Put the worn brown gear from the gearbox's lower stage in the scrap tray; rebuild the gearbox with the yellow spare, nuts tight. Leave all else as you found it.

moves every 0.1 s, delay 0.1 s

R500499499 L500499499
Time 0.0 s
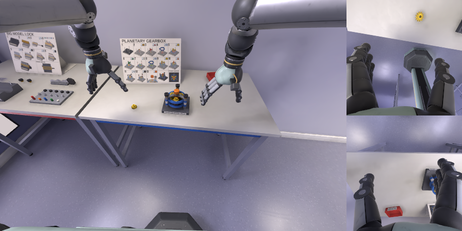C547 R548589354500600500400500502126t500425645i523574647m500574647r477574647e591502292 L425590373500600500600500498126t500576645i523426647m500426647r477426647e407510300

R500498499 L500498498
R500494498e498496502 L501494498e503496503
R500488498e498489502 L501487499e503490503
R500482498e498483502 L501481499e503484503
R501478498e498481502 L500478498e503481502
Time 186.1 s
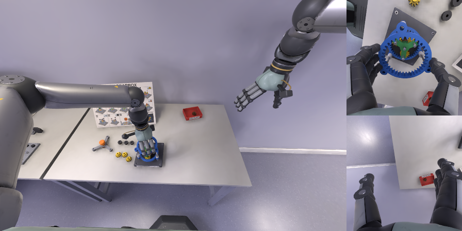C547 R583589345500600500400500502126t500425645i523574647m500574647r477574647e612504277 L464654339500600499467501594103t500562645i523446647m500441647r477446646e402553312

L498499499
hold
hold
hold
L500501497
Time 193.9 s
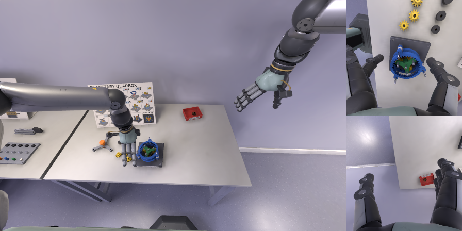C547 R583589345500600500400500502126t500425645i523574647m500574647r477574647e612504277 L445654334500600498499502600086t500556645i523400631m500452647r477398629e388548303

L478507495500510500500t500491500m500511488e489499491
L479511495500510500500t500491498m500511487
L483519496500509500500t500491495m500510491
L488526497500506500500t500491492m500510495
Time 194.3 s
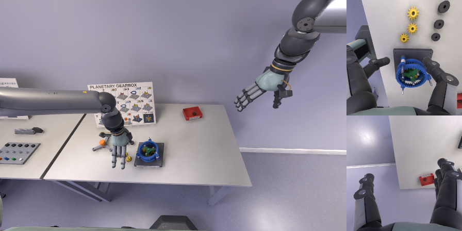C547 R583589346500600500400500502126t500425645i523574647m500574647r477574647e612504277 L436659333499600497515503599059t500545644i523400631m500469632r477398629e383549300

L493530497500503500500t500491489m500510498
L498529499t500491488m500511500
L500526499t500490491m500505500
L500520498t500492494m500505500
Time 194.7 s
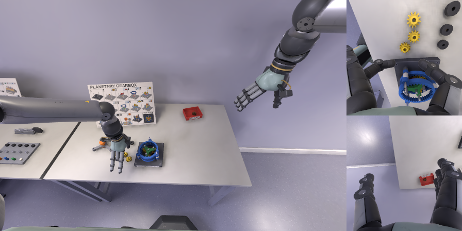C547 R583589346500600500400500502126t500425645i523574647m500574647r477574647e612504277 L434671332500600497518503598038t500535632i523400631m500479631r477398629e385556301

L500510499t500493498
L500502499t500494500m500502500
Lt500493501
hold
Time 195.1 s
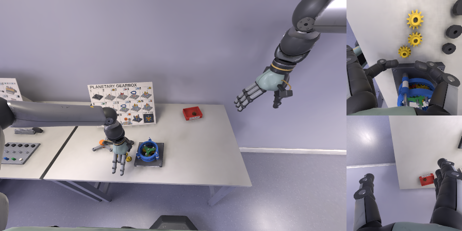C547 R583589345500600500400500502126t500425645i523574647m500574647r477574647e612504277 L434675332499600497518503598027t500527629i523400631m500482630r477398629e385558301

L500499499t500495500
Lt500496500
L500507499500501500500t500499499m500504499r500501501
L499519499500503500500t500501500m500501500r500499500
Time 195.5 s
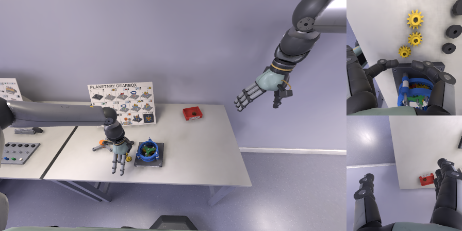C547 R583589346500600500400500502126t500425645i523574647m500574647r477574647e612504277 L434675332500600497518503598022t500521629i523400631m500482631r477398629e385558302

L499524498500503500500t500501500
L500522499t500498500i500497497m500498500
L501515499
Lm500499500
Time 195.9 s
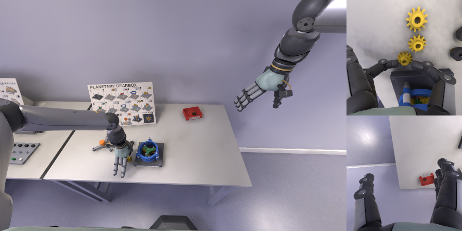C547 R583589346500600500400500502126t500425645i523574647m500574647r477574647e612504277 L434685332499600497521503598021t500521629i523399631m500483630r477398630e388564303

hold
L499500498
Li500498498r500499499
Lt500497501m500504501
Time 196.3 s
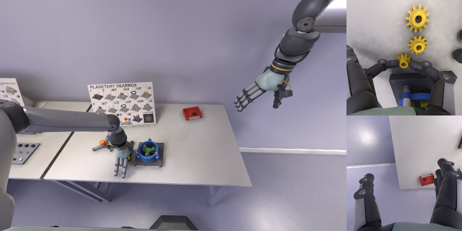C547 R583589346500600500400500502126t500425645i523574647m500574647r477574647e612504277 L434685332499600497521503598019t500519628i523400631m500482630r477398630e387564303

Lt500496501
Lm500505500
Lt500500499m500503498
Lt500498498i500500499m500507496r500501501
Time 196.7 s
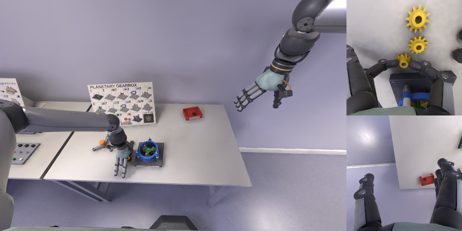C547 R583589346500600500400500502126t500425645i523574647m500574647r477574647e612504277 L434685332499600497521503598017t500518629i523400632m500483631r477399631e387564303

Lt500495497i500503503m500511494r500505504
Lt500494497i500506504r500507506
Li500506504r500507506
Li500506504m500509496r500506505
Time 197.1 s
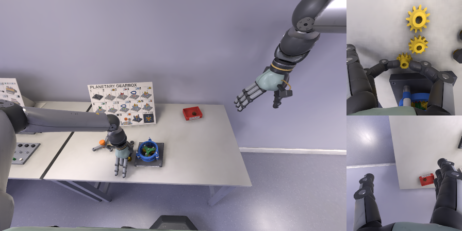C547 R583589346500600500400500502126t500425645i523574647m500574647r477574647e612504277 L434685332499600497521503598011t500516628i523407637m500487629r477405635e387564303

Lt500495498i500507504r500506504
Li500507504
Li500507504m500508497
Lt500495498i500507504r500504502
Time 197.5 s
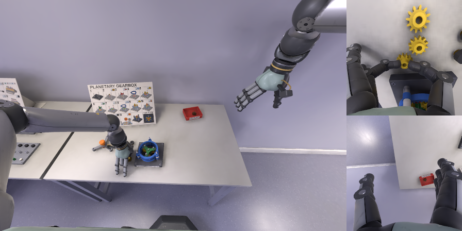C547 R583589346500600500400500502126t500425645i523574647m500574647r477574647e612504277 L434685332499600497521503598011t500516628i523414641m500487629r477411640e387564303

L500491499i500507504m500509496r500505503
L500480499
L500466499t500494498i500504502r500505503
L500455499
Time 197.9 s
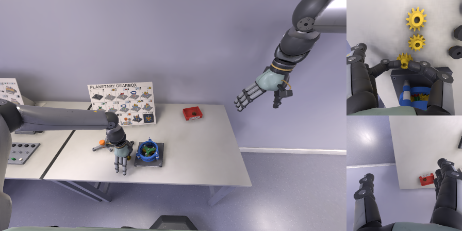C547 R583589345500600500400500502126t500425645i523574647m500574647r477574647e612504277 L434677332500600497521503598011t500516628i523421645m500487630r477416642e385560301

L501448500500501500500
L504447501500504500500
L508459502500509500500
L512478504499514500500
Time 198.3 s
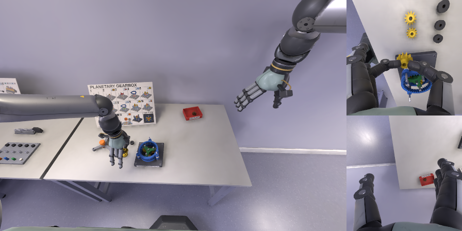C547 R583589346500600500400500502126t500425645i523574647m500574647r477574647e612504277 L435657333500600498527502596010t500515628i523422645m500487630r477418644e382549299

L515491506499517501500
L516498507500518501500e519494515
L516499507500518500500
L515499506500518500500
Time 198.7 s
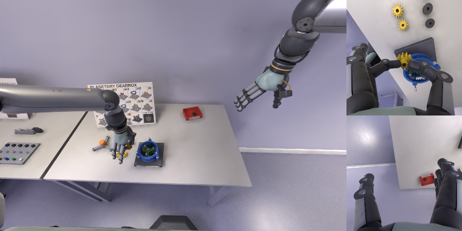C547 R583589346500600500400500502126t500425645i523574647m500574647r477574647e612504277 L442655336498600498552503585010t500515628i523422645m500487630r477418644e388547303

L515499506500518500500
L515499506500518500500
L515499506500518499500
L515500506500518499500
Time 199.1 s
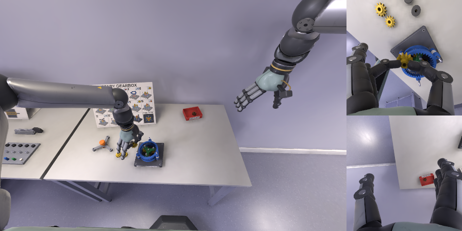C547 R583589345500600500400500502126t500425645i523574647m500574647r477574647e612504277 L449655339498600498573503568010t500515628i523422645m500487630r477418644e395546308

L515500506500517500500
L515499506500517500500
L514499506501517500500
L513500505501515500500
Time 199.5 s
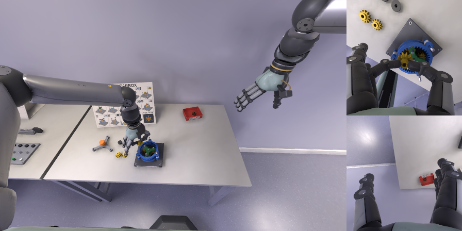C547 R583589345500600500400500502126t500425645i523574647m500574647r477574647e612504277 L455655342497600499588503547010t500515628i523422645m500487630r477418644e401545311

L510507504500511500500
L505515502500507500500e512505506
L502513500e508505504
L500505499
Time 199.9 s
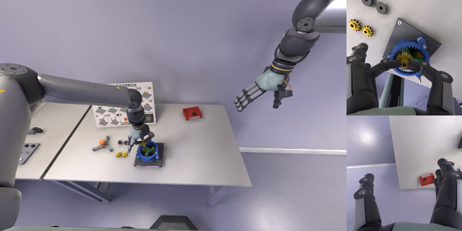C547 R583589345500600500400500502126t500425645i523574647m500574647r477574647e612504277 L458659344497600499593503536010t500515628i523422645m500487630r477418644e406546314

hold
hold
hold
L500500499500503500500
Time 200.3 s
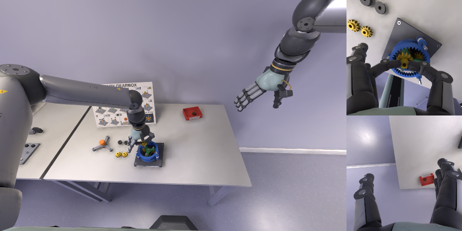C547 R583589345500600500400500502126t500425645i523574647m500574647r477574647e612504277 L458660344497600499593503536010t500515628i523422645m500487630r477418644e406547314

L500502499500507500500
L500503499500506500500
L499504499
L499505499
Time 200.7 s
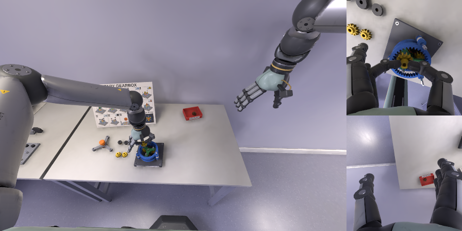C547 R583589345500600500400500502126t500425645i523574647m500574647r477574647e612504277 L458661344497600499595503530010t500515628i523422645m500487630r477418644e407547314

L499505499
L500505499
L500505499
L499505499
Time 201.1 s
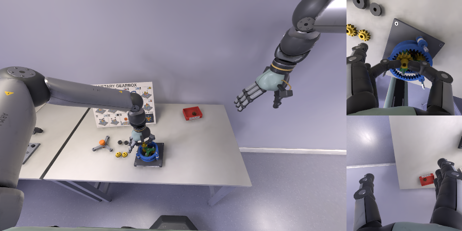C547 R583589345500600500400500502126t500425645i523574647m500574647r477574647e612504277 L458664344497600499595503530010t500515628i523422645m500487630r477418644e407549314

L499505499
L499505499
L500505499
L500505499
